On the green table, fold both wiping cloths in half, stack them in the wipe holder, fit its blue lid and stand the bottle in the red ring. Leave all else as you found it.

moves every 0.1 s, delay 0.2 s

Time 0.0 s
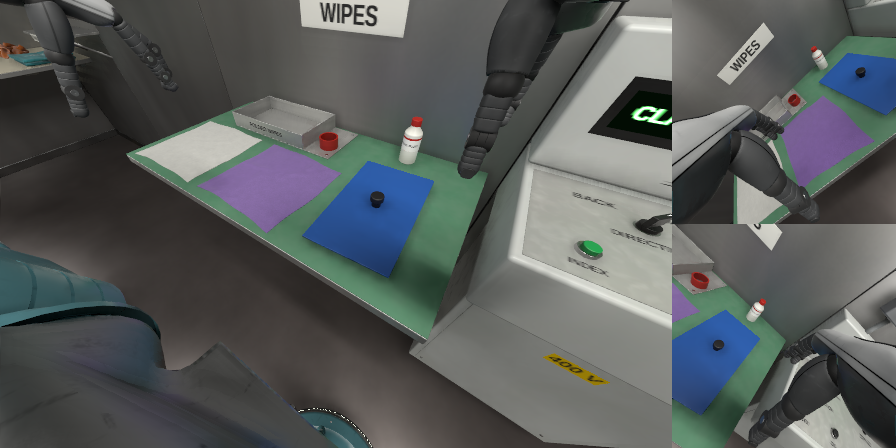C548 R533526300500600500555500584096t515488623i521606624m504606625e579489237 L425529336500600500445500416096t515512623i521394624m504394625e377538290 E533548

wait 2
R500501500
Re500498500 L500501500e498498496
Le497496494
Re500495499 Le496494493
Re501495499 Le496494492
Re501494499 Le495493491
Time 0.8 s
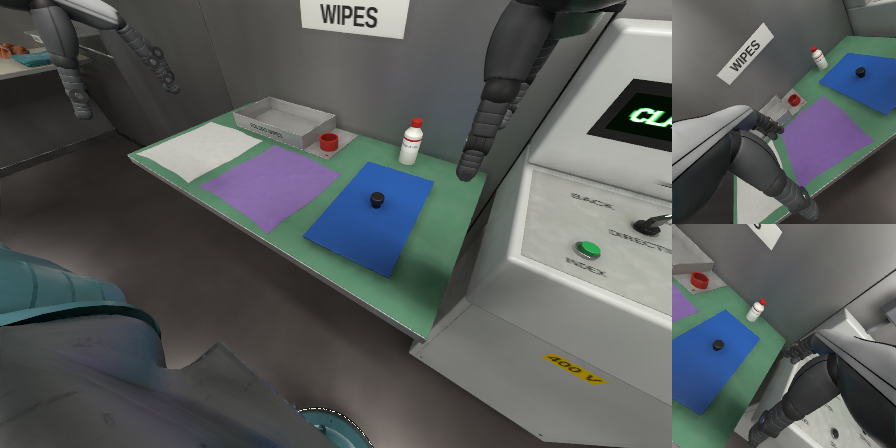C548 R533528300500600500555500584096t515488623i521606624m504606625e580489238 L426531336500600500445500416096t515512623i521394624m504394625e377538289 E533548

Re500493499 Le495492490
Re500492499 Le495490489
Re500492499 Le494489488
Re500491499 Le494488488
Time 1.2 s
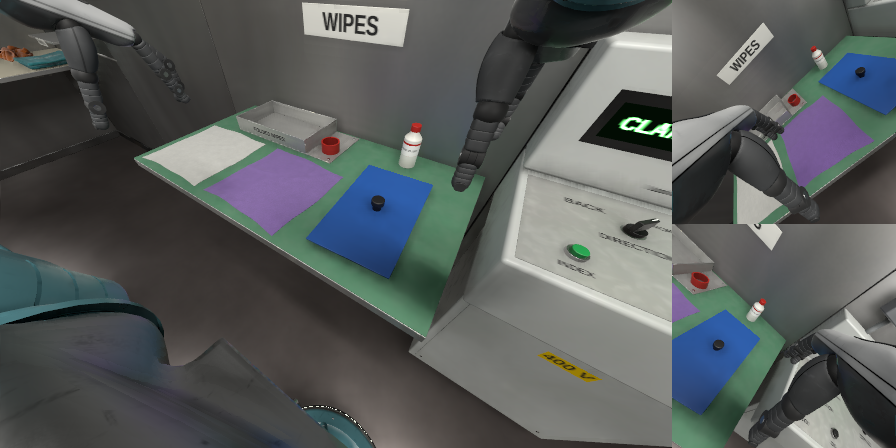C548 R535532302500600500555500584096t515488623i521606624m504606625e581491239 L427535338500600500445500416096t515512623i521394624m504394625e376539287 E533548

Re500490499 Le494487488
R500501500e500489499 Le494486487
Re500488499 L500501500e494485487
Re499488499 Le494484487
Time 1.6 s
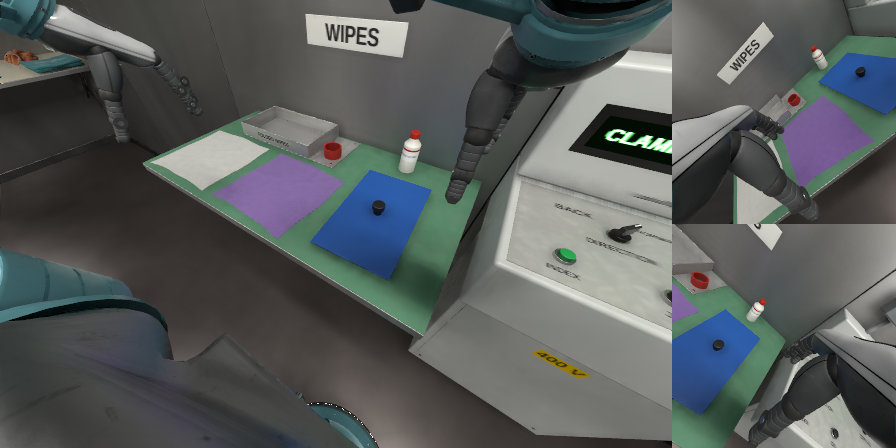C548 R537539305500600500555500584096t515488623i521606624m504606625e583493242 L429543341500600500445500416096t515512623i521394624m504394625e375540284 E533548

Re499488499 Le494483487
Re499488499 Le494482487
Re499487499 Le495482488
Re499487500 Le495483490
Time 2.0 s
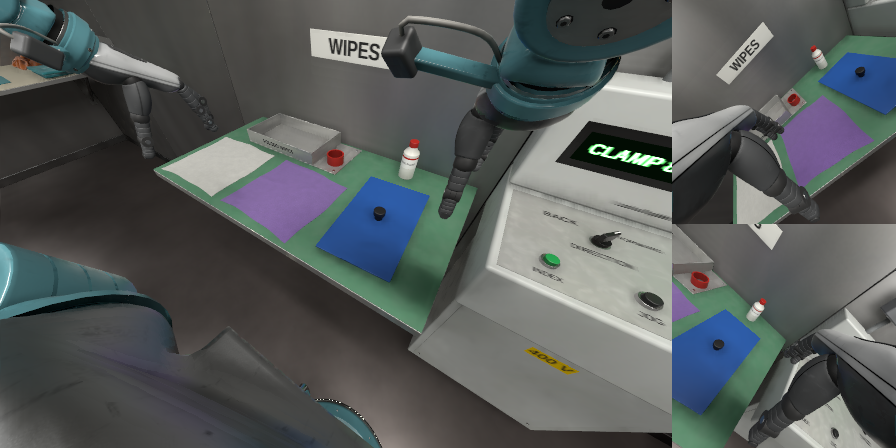C548 R539548308500600500555500584096t515488623i521606624m504606625e585496244 L431551344500600500445500416096t515512623i521394624m504394625e374542282 E533548

Re498487500 Le495483490
Re498487500 Le496483491
Re498488500 Le496484492
Re498489500 Le497485493
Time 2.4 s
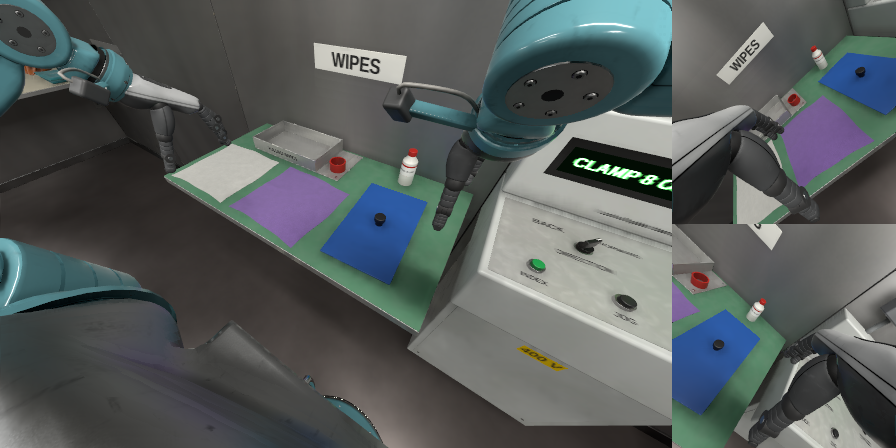C548 R541557311500600500555500584096t515488623i521606624m504606625e586500247 L433560347500600500445500416096t515512623i521394624m504394625e375544282 E533548

Re498490501 Le497487494
Re498489501 Le497486494
Re498488501 Le497484494
R500500500e498488501 Le497483494
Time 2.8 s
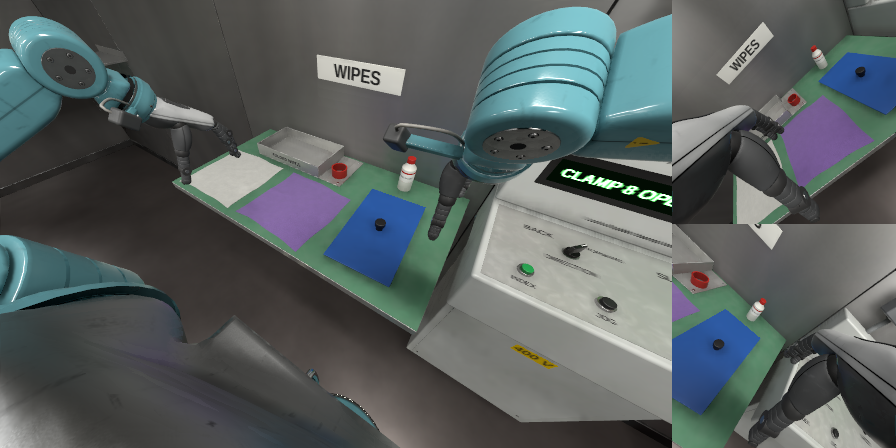C548 R542565314500600500555500584096t515488623i521606624m504606625e587504250 L435568350500600500445500416096t515512623i521394624m504394625e375546281 E533548

Re497488501 Le497482495
Re498490501 Le498484495
Re498490501 Le498485496
Re498490501 Le498484496
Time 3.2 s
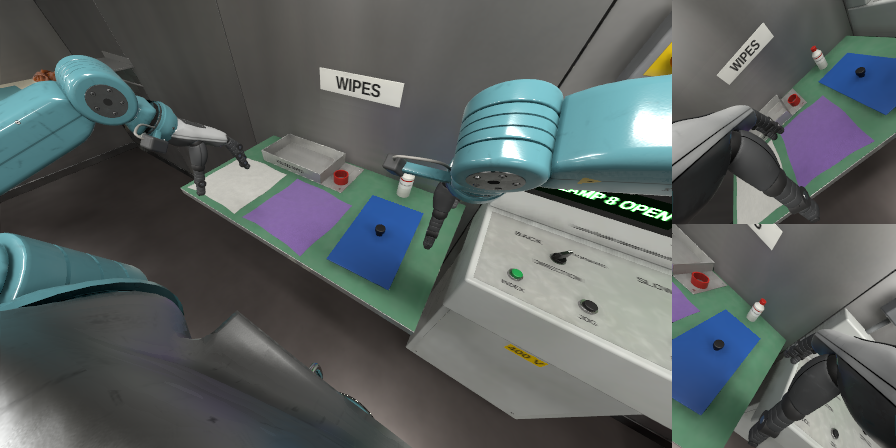C548 R544575317500600500555500584096t515488623i521606624m504606625e588508253 L437579352500600500445500416096t515512623i521394624m504394625e375548281 E533548

Re498490501 Le498484497
Re498491502 Le499485497
Re497490502 L500499500e499483497
Re497489502 Le498480498
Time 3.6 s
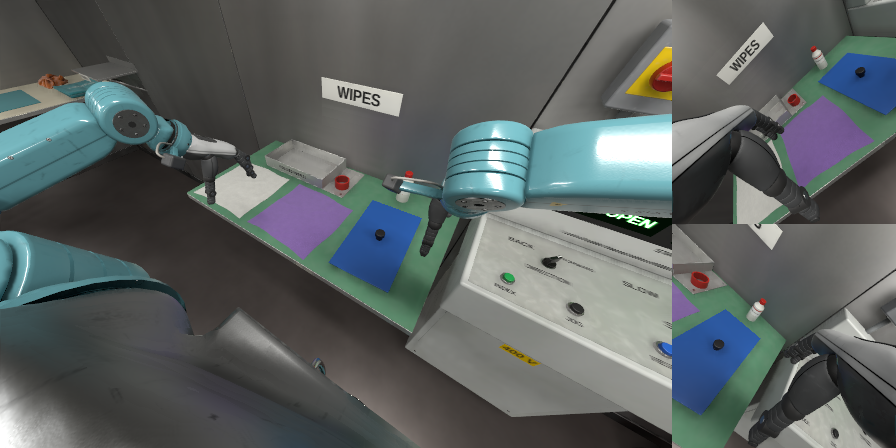C548 R545583319500600500555500584096t515488623i521606624m504606625e588512256 L438587354500600500445500416096t515512623i521394624m504394625e376549282 E533548

Re497490502 Le499481498
R500499500e498491502 Le499483499
R500499500e498492501 Le499484499
Re498494501 Le499487500
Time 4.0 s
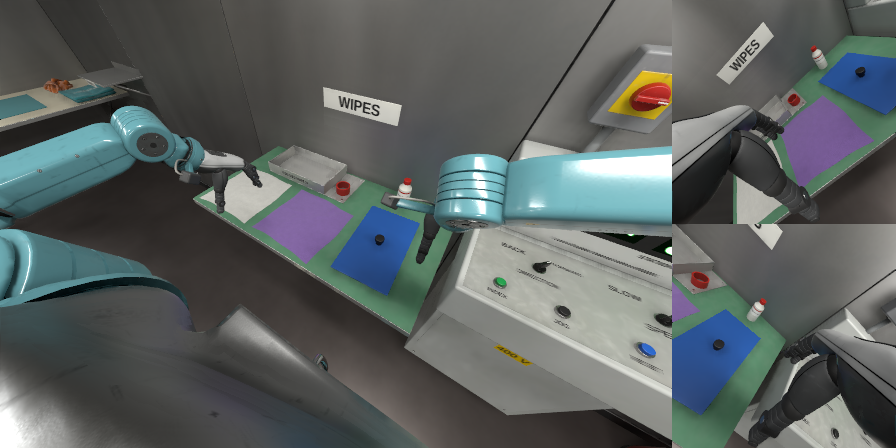C548 R547593320500600500555500584096t515488623i521606624m504606625e588517259 L439596356500600500445500416096t515512623i521394624m504394625e377550283 E533548

Re498495501 Le500490500
Re499495501 Le500490500
Re499495501 L500499500e500491500
Le500493500
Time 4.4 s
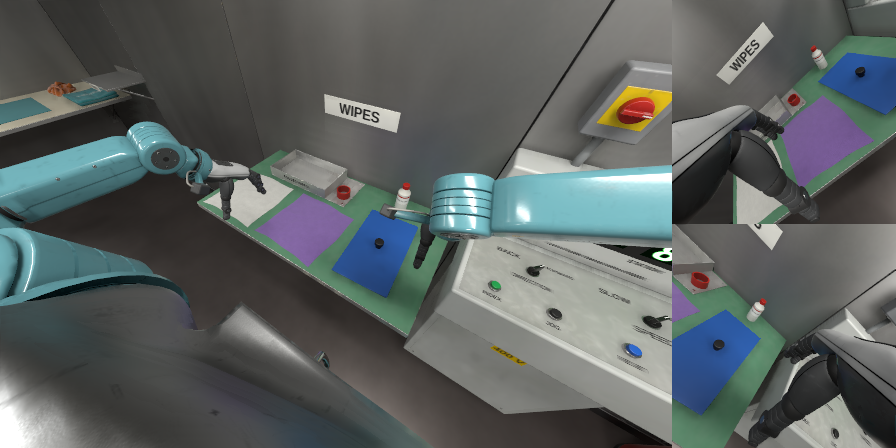C548 R547599321500600500555500584096t515488623i521606624m504606625e587521260 L439602357500600500445500416096t515512623i521394624m504394625e377551284 E533548

R500499500
Re500498500 L500499500e500495500
Le499495499
hold
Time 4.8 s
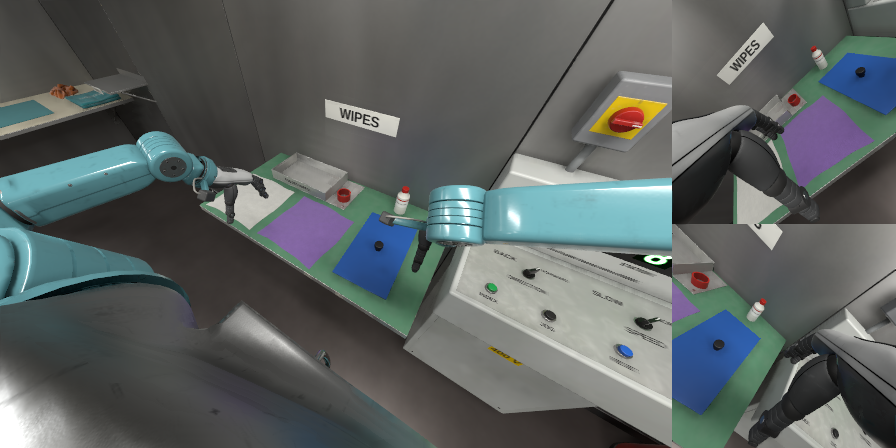C548 R547602322500600500555500584096t515488623i521606624m504606625e587523261 L440605358500600500445500416096t515512623i521394624m504394625e377552285 E533548

hold
hold
hold
hold
Li501500500m501500500
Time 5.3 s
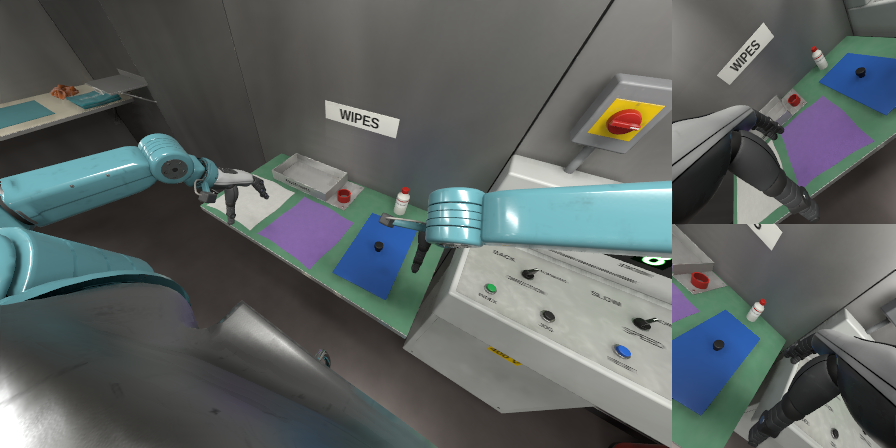C548 R548603322500600500555500584096t515488623i521606624m504606625e588524261 L440606358500600500445500416096t515512623i522395624m505394625e377552285 E533548

Li502500500m502500500
R500500500
Li502500500
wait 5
Ri501500500m501500500
Ri502500500m502500500
hold
hold
Ri501500500
hold
hold
hold
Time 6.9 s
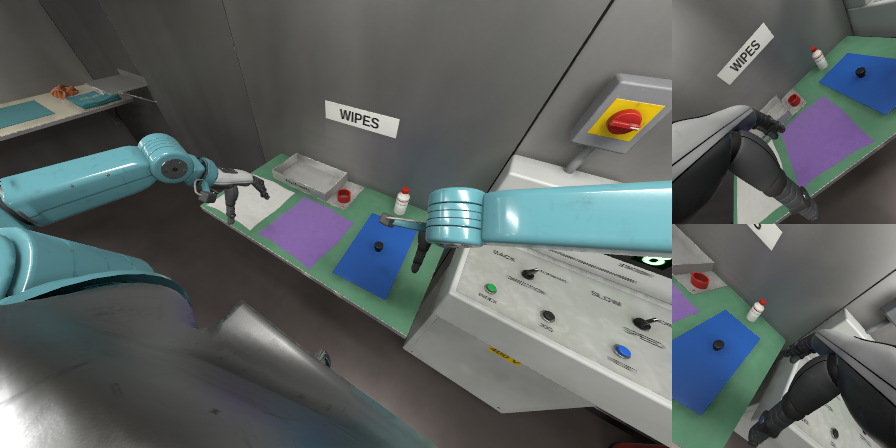C548 R548603322500600500555500584096t515488623i524605624m506606625e587524261 L440606358500600500445500416096t515512623i524395624m506394625e377552285 E533548

B501504500
B503510500
B506517500
B508523500
B510530500
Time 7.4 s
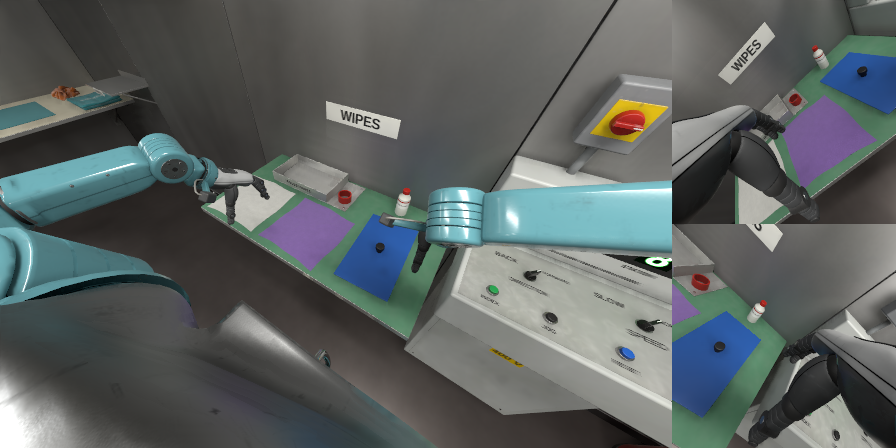C548 R547602322500600500555500584096t515488623i524605624m506606625e588524261 L440605358500600500445500416096t515512623i524395624m506394625e378552285 E533548

B512535500
B514541500
B516546500
B518550500
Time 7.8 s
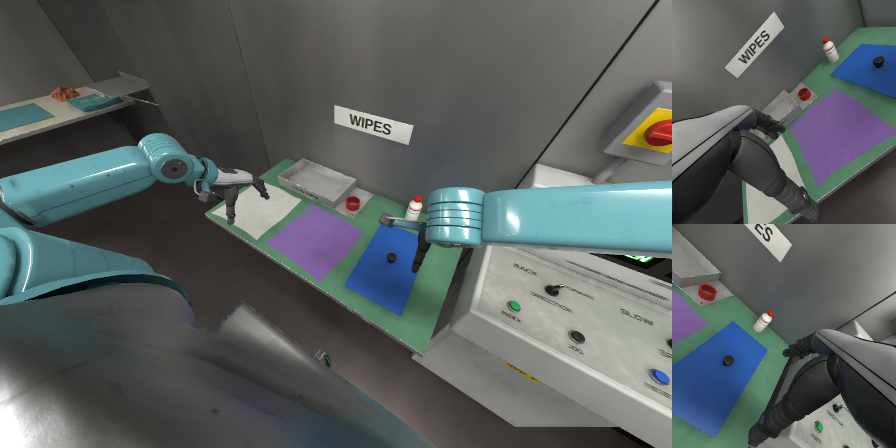C548 R548602322500600500555500584096t515488623i524605624m506606625e589524259 L440605358500600500445500416096t515512623i524395624m506394625e379552283 E533548

B519554500
B520558500
B521561500
B521563499
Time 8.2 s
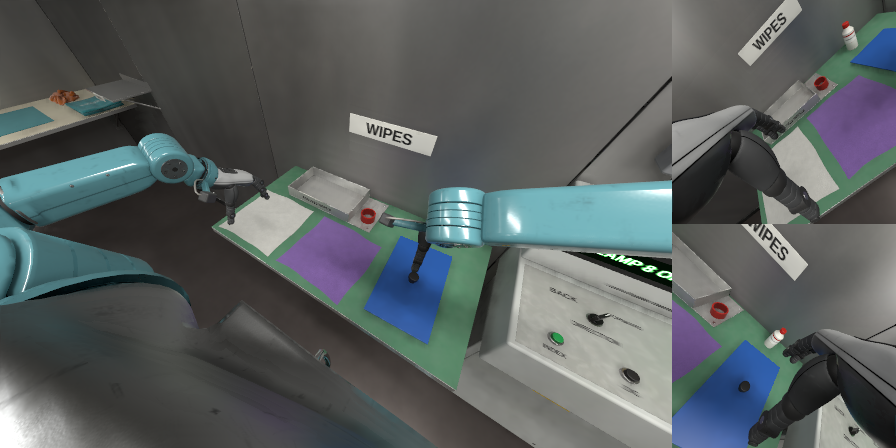C548 R548603322500600500555500584096t515488623i524605624m506606625e587524261 L440605358500600500445500416096t515512623i524395624m506394625e377552285 E533548

B522564499
B523566500
B523567500
B523566500
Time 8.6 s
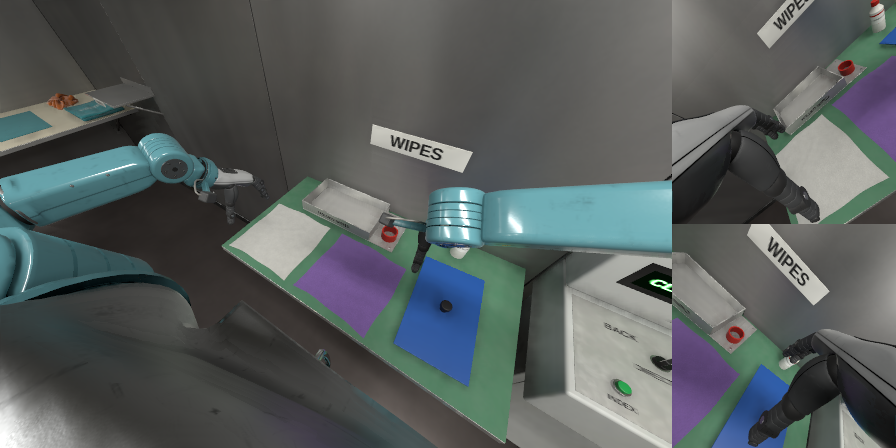C548 R548602322500600500555500584096t515488623i524605624m506606625e590524258 L440606358500600500445500416096t515512623i524395624m506394625e380552282 E533548

B522565500
B522564500
B521561500
B520558500
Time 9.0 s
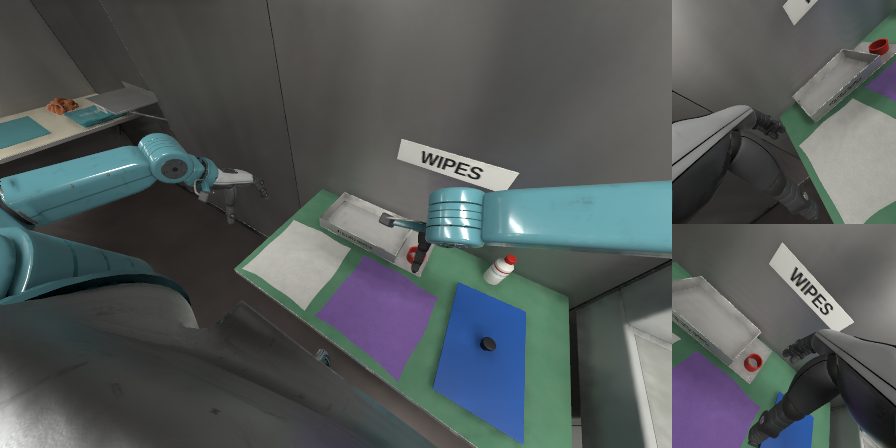C548 R548603322500600500555500584096t515488623i524605624m506606625e588524261 L440606358500600500445500416096t515512623i524395624m506394625e377552285 E533548

B519555500
B518552500
B516547500
B514542500
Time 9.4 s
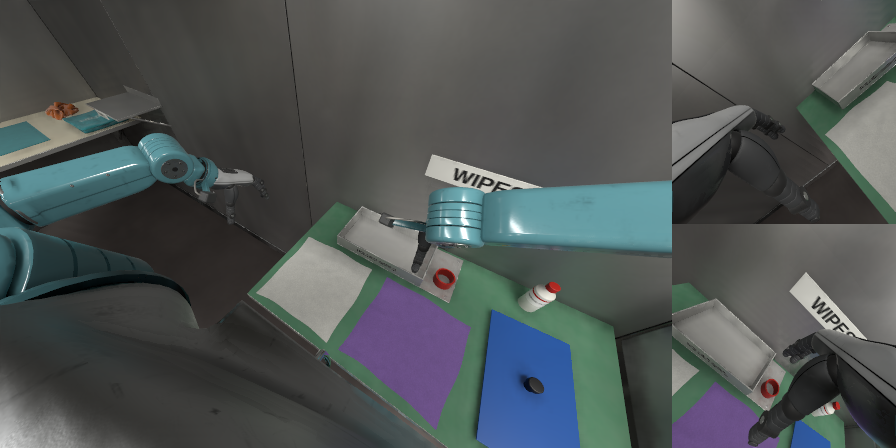C548 R548603322500600500555500584096t515488623i524605624m506606625e588524261 L440606358500600500445500416096t515512623i524395624m506394625e377552285 E533548

B513537500
B511531500
B508525500
B506519500
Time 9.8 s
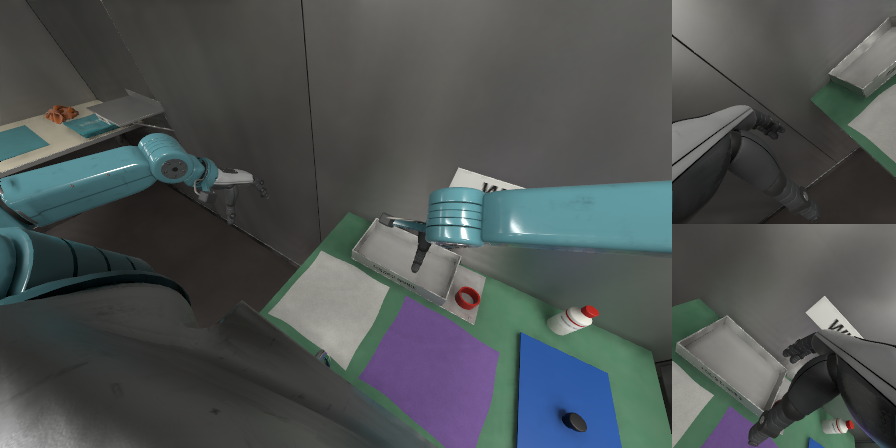C548 R548603322500600500555500584096t515488623i524605624m506606625e588524261 L440606358500600500445500416096t515512623i524395624m506394625e378552284 E533548

B504512500
B502505500
hold
hold
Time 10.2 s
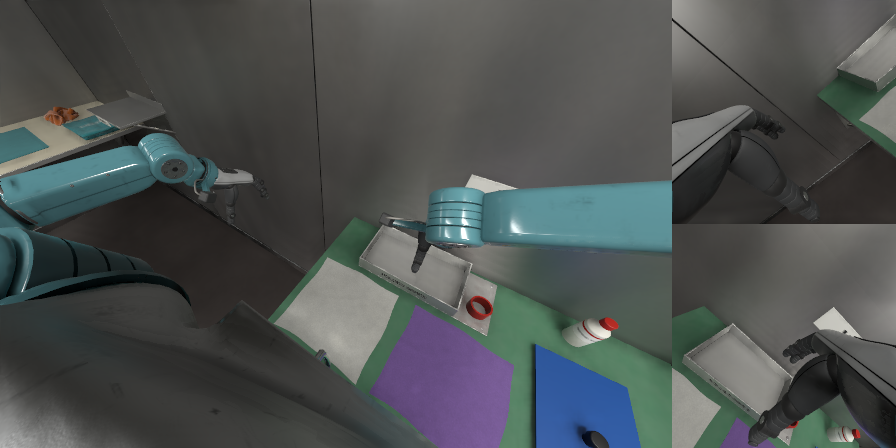C548 R548603322500600500555500584096t515488623i524605624m506606625e588524260 L440606358500600500445500416096t515512623i524395624m506394625e378552284 E533548

hold
hold
hold
hold
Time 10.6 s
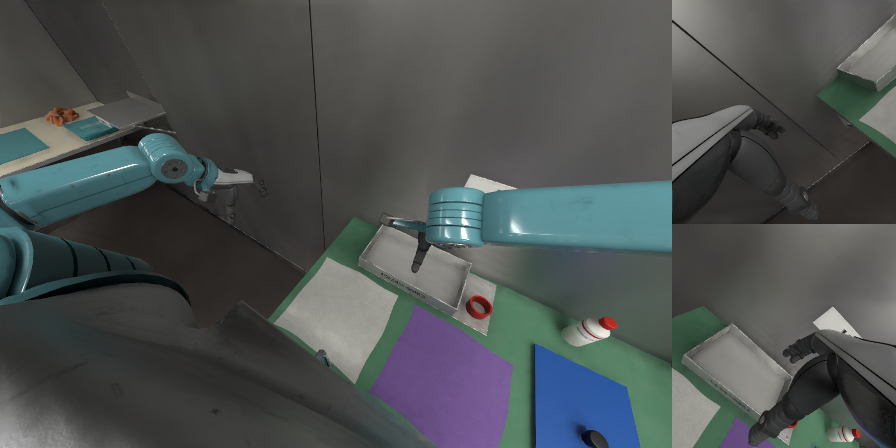C548 R548603322500600500555500584096t515488623i524605624m506606625e587524261 L440606358500600500445500416096t515512623i524395624m506394625e377552285 E533548

hold
E488503
E462510
E429518
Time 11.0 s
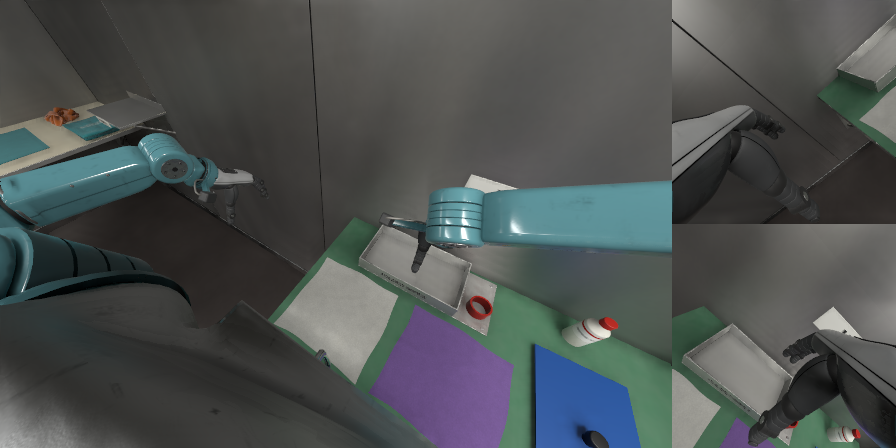C548 R547602323500600500554500584096t515488623i524605624m506606625e587523262 L439606357500600500446500416096t515512623i524395624m506394625e377552284 E533548

E401525
E387529
E390528
E412523
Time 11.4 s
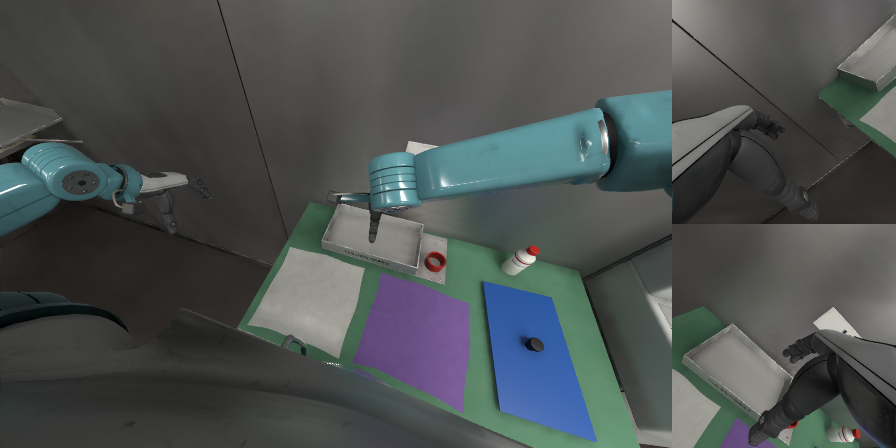C554 R509601335500600500519500598096t515488623i524605624m506606625e569522293 L396604328500600500481500402096t515512623i524395624m506394625e365550236 E511554

E445514
hold
hold
hold
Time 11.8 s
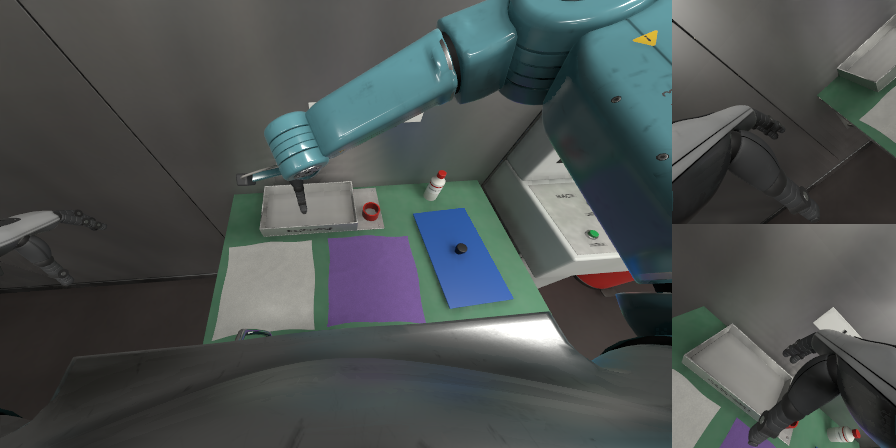C558 R477599334500600500489500599096t515488623i524605624m506606625e547520313 L371602293500600500511500401096t515512623i524395624m506394625e370549197 E494558

hold
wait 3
R499502498498501501500
R498506492494503505500
R496512483488506509500e508509503
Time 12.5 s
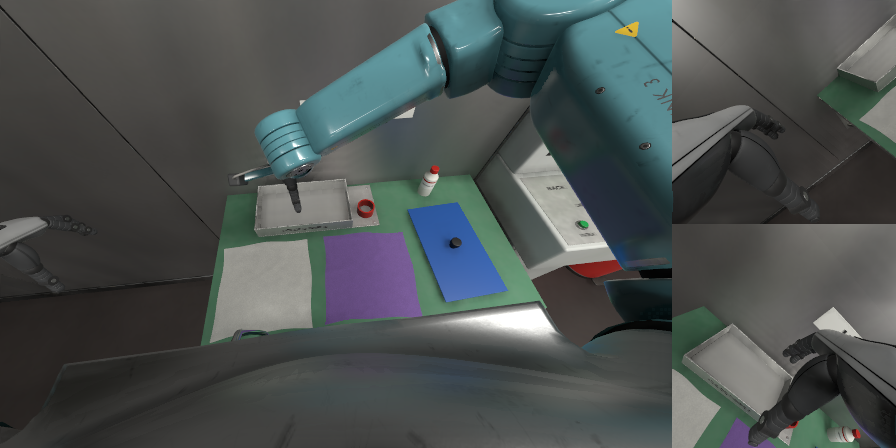C558 R476599334500600499488501599096t515488623i524605624m506606625e546520313 L371602292500600500512500401096t515512623i524395624m506394625e370549196 E493558

R493516474481510514500e511513504
R489517465475514518500e514518505
R486516458468519522500e519522505
R483512453462524524500e522527504 Le500502500
